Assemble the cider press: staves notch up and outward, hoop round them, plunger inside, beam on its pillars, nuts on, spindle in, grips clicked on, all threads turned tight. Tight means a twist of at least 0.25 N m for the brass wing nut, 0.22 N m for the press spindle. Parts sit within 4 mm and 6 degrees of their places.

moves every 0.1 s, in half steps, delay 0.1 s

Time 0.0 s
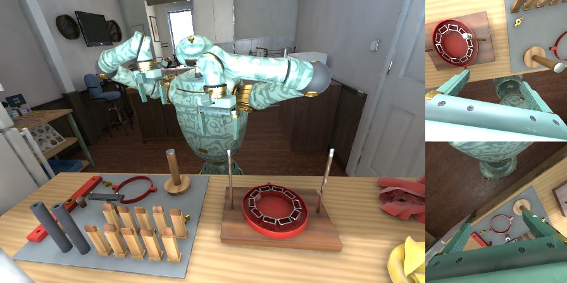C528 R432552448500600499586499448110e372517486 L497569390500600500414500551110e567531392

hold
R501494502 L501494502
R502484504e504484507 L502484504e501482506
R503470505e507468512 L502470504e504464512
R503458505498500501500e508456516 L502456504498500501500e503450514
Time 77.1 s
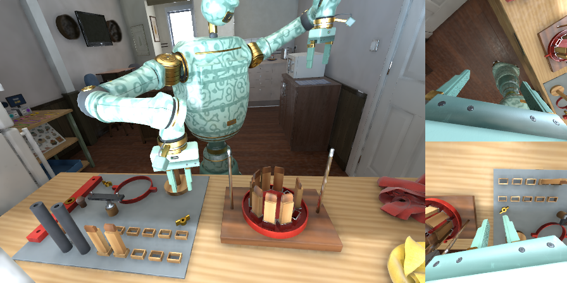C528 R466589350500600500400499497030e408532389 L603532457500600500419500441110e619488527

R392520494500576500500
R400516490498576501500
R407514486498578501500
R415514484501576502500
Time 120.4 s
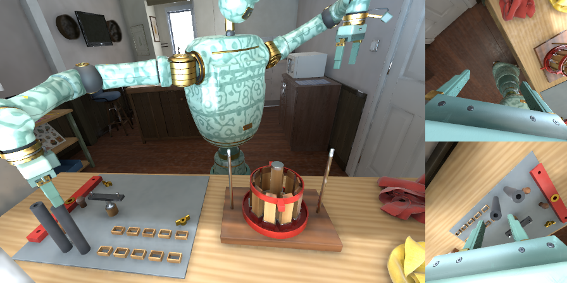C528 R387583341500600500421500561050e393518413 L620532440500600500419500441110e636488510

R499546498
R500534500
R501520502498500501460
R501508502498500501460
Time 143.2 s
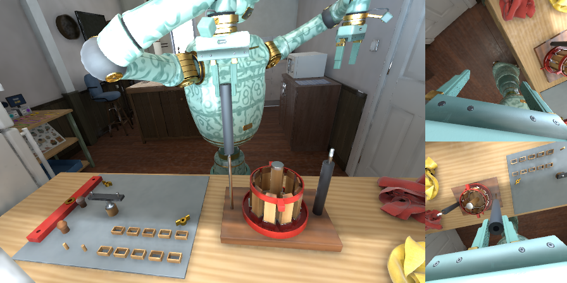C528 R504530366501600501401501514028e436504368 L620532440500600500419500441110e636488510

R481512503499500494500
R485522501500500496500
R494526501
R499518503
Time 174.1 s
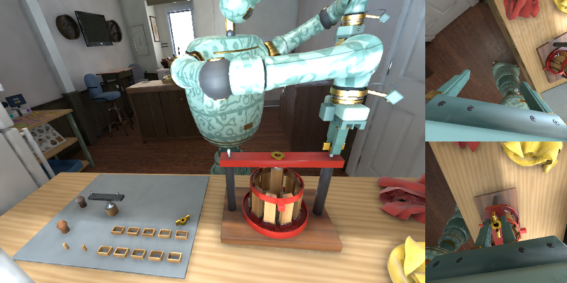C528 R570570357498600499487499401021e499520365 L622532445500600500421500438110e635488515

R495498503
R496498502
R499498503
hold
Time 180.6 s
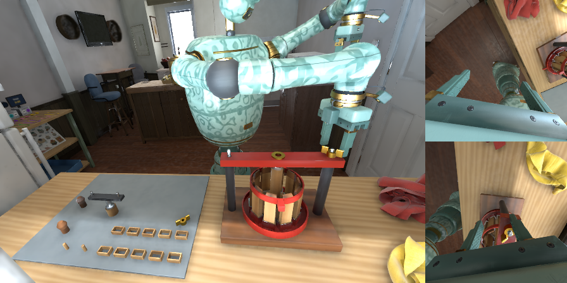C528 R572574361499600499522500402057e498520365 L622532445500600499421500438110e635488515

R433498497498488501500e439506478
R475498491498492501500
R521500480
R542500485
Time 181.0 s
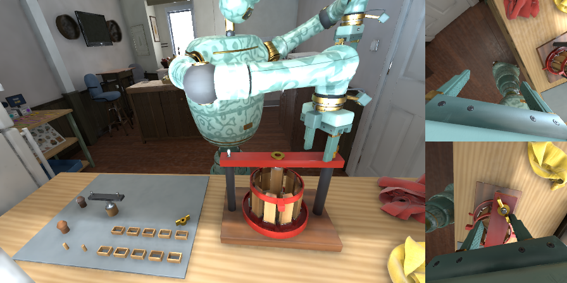C528 R564574358499600499530499405058e493521363 L621532445500600500421500439110e635488515

R537500496500500500460
R519500501500500500460
R504500500500500500460
hold
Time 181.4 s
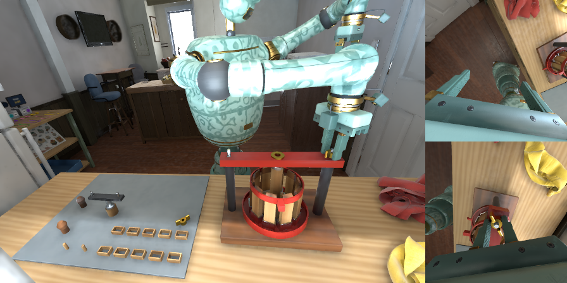C528 R570574357499600499530499404020e498520365 L622532445500600500421500439110e635488515

R499500503500508500500
R499500503500546500500
R499500503499588498500
R499500503497610499500
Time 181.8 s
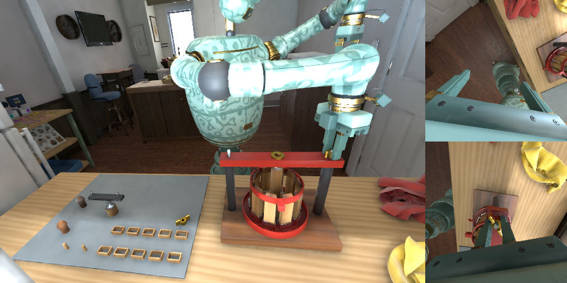C528 R570574357499600499508499400020e498521365 L622532445500600500421500439110e635488515

R498500501497614499500
R498500501497616499500
R498498501496608500500
R498498501498568501500e504516503
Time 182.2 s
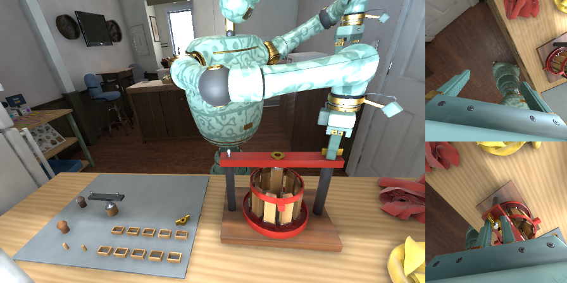C528 R570574357499600500440499420019e498524365 L622532445500600500421500438110e635488515

R498498501498526501500
hold
hold
R500500500498520501500
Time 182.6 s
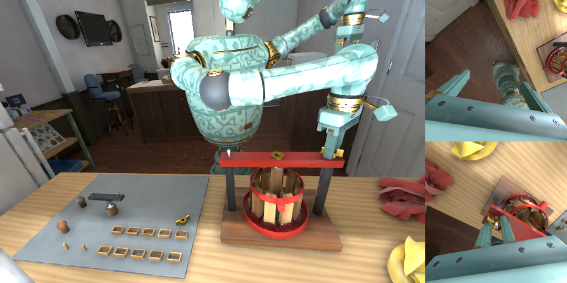C528 R570574357499600499419499441020e498526365 L622532445500600500421500439110e635488515

R500500500498532501500
R498500501498524501500
hold
hold
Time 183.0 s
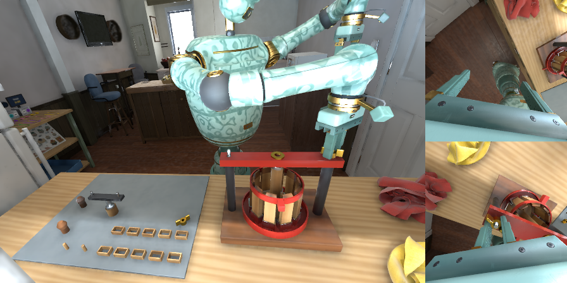C528 R570574357499600499412499452020e499527365 L621532445500600500421500439110e635488515

hold
R498500501498520501500
R498498501498534501500
R498500501499528503500
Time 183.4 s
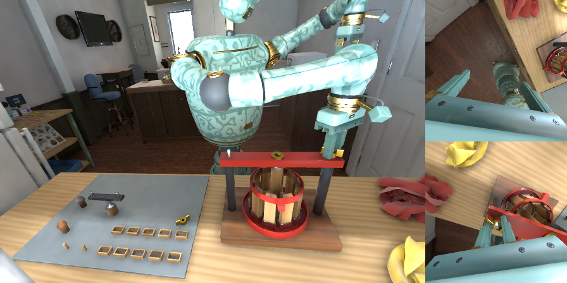C528 R570574357500600499409499459021e498527365 L622532445500600500421500438110e635488515

hold
hold
hold
R498498501498506501517
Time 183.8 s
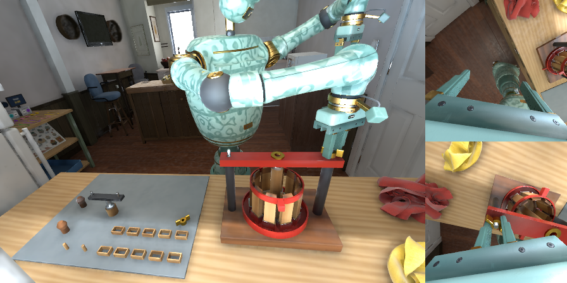C528 R570574357499600499406499465021e499527365 L622532445500600500421500439110e635488515

hold
hold
hold
R498488501
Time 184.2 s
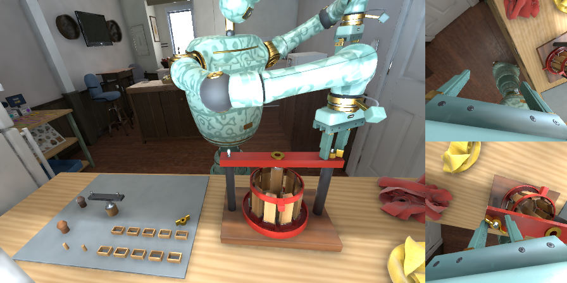C528 R570574357499600499405499467038e499528365 L621532445500600500421500439110e635488515

R498468501
R496438500
R487406498500502500500
R461406491501510502492
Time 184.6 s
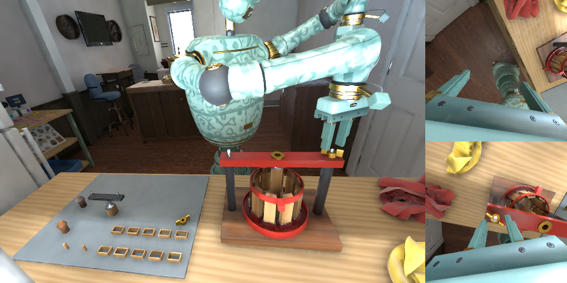C528 R569562357499600498405499468038e498519365 L622532445500600500421500439110e635488515

R425438483500520500500
R395480477502526499500
R377514473502532499500e382528474
R373538475501534502500e382542483
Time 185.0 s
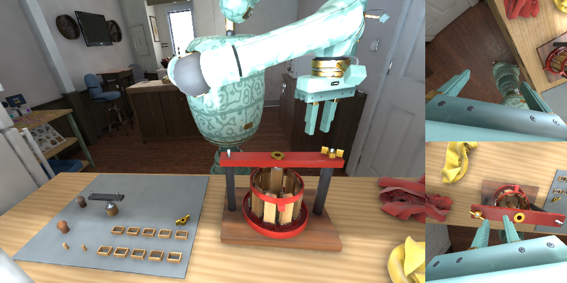C528 R553554353500600499402499482030e486516361 L622532445500600500421500439110e635488515

R374552476501536502500
R379562481501536502500
R381570484501536502500
R385576489501538502500
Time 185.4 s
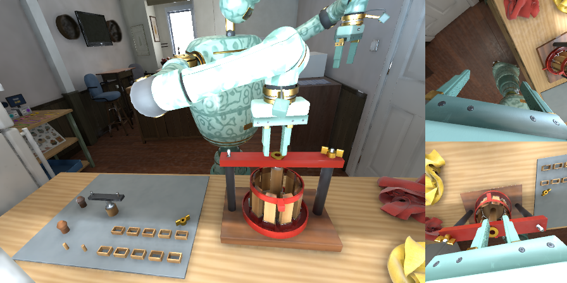C528 R524568347499600500401499512030e454527361 L622532445500600499421500438110e635488515

R389580491500540500500
R393580495500542500500
R392582501499546503500
R396584508499548503500
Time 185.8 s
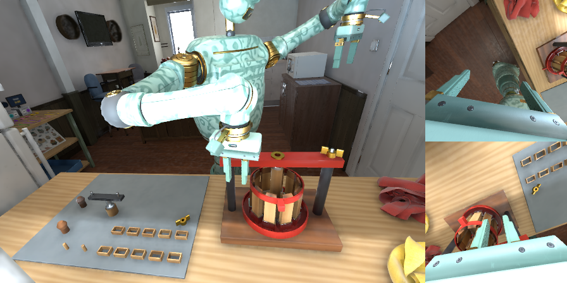C528 R501585346499600500409500542030e432534369 L621532445500600500421500439110e635488515

R404590515500550500500
R415598520500550500500
R430606526500550500500
R445604529498544501500
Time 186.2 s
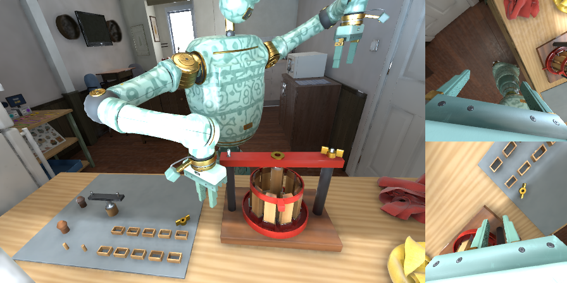C528 R482606350500600501431499572030e418533379 L621532445500600500421500439110e635488515

R459590526498536501500
R470568520499528498500
R480544513499518498500
R489524508500510500500
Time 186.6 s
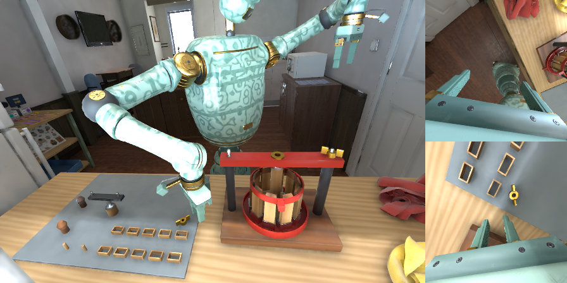C528 R475622355500600500448500585030e416534381 L621532445500600500421500439110e635488515

hold
hold
hold
R500500500
B499500500
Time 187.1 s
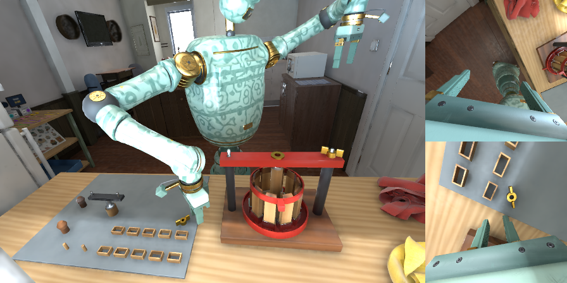C528 R475623355500600500449500586030e416534381 L621532445500600500421500439110e635488515

B492498499
B480493498
B466489496
B457487495
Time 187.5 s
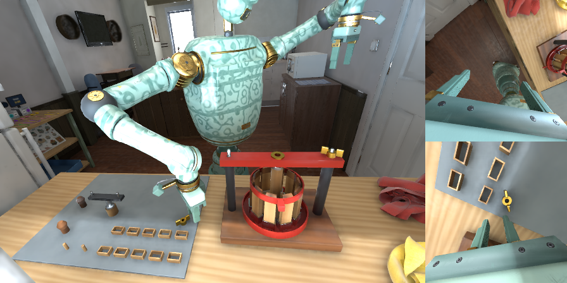C528 R470623358500600501449499586030e412535384 L618532447500600500421500439110e632488517

B453486495
B455486496
B463488496
B476492497
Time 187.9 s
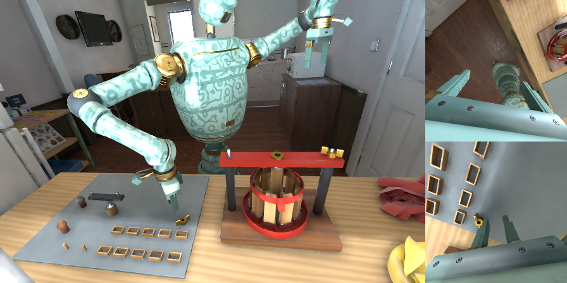C528 R451623371500600500451500587030e395534396 L599532458500600499420500440110e616488526

hold
hold
R507500496 B500500500
R515500485
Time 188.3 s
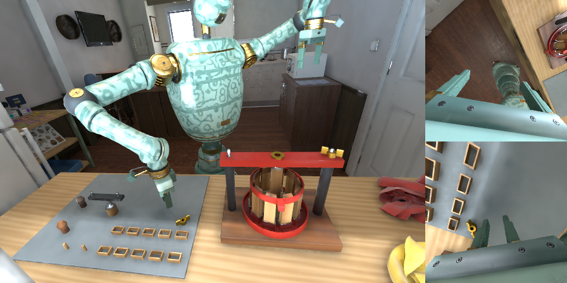C528 R448623373500600500451500587030e389535401 L597532460500600500420500440110e611488530

R526500473
R547502452
R563504439
R553504451
